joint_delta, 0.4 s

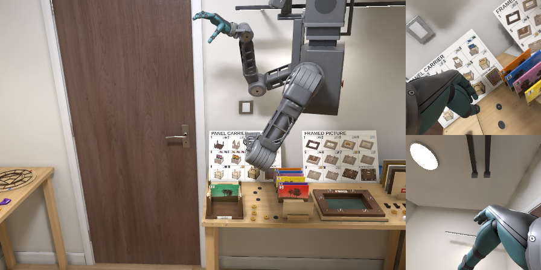R joints 61 7 -34 119 19 -56 50, 503 91 879, 53 77 -34, 48 6 88, 96, tips 15 -12 123, 21 106 124, 4 106 125, -13 107 122. L joints 26 24 -79 101 32 -43 -5, 297 -95 164, 3 -6 -100, -20 98 -6, 12, tips 15 -33 125, 21 -60 125, 4 -60 125, -13 -60 121. Torso joints 700. Base. Camera -78 1636 992, 34 -87 -35, -94 -35 -3

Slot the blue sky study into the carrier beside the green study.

R500500500500499500500500t500500500 L382438481527282460628501t500500500i500500500m500500500r500500500
